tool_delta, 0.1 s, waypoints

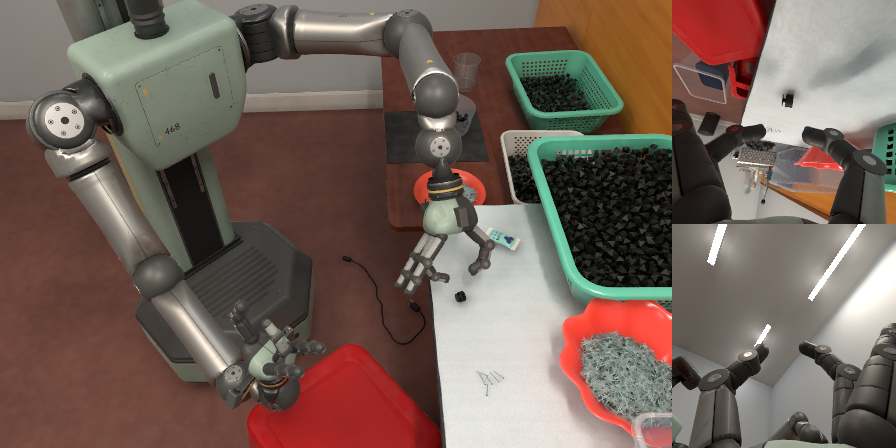R -157 656 453, -1 -100 -4, 78 2 -63, 34, tips 0 -27 145, 23 103 129, 0 25 147, -23 103 129. L 172 756 593, 15 81 -56, 95 4 31, 37, tips 0 28 129, 23 -103 129, 0 -27 131, -23 -102 129. Camera 813, -4 72 70, 100 6 0

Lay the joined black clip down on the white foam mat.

R499500500499500500501t500500500i500500500m500500500r500500500 L499486423500488500501t500500500i500501500m500499500
